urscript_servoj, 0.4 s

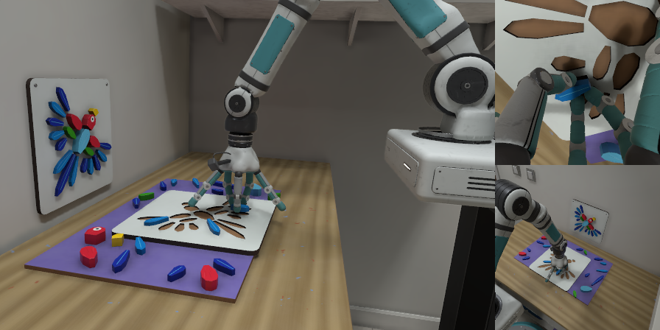R joints 6 33 119 0 28 74, 508 -47 43, 0 0 -100, 19 -98 1, 17, tips 0 -16 147, 108 -35 133, 10 14 147, -10 14 147, -108 -35 134. Torso joints 689. Base. Camera 335 817 350, 17 -96 -23, -98 -18 5
servoj([0.1040, 0.5690, 2.0797, -0.0072, 0.4877, 1.2845])
rq_move(227)
set_thumb([0.000, -0.016, 0.147])
set_index([0.108, -0.035, 0.133])
set_middle([0.010, 0.014, 0.147])
set_ring([-0.010, 0.014, 0.147])
set_little([-0.108, -0.035, 0.134])
set_torso([0.689])
set_base([0.000, 0.000, 0.0000])

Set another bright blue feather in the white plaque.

servoj([0.1072, 0.5695, 2.0822, 0.0054, 0.4871, 1.2698])
rq_move(232)
set_thumb([0.000, -0.014, 0.146])
set_middle([0.009, 0.013, 0.146])
set_ring([-0.009, 0.012, 0.146])
set_little([-0.111, -0.036, 0.131])
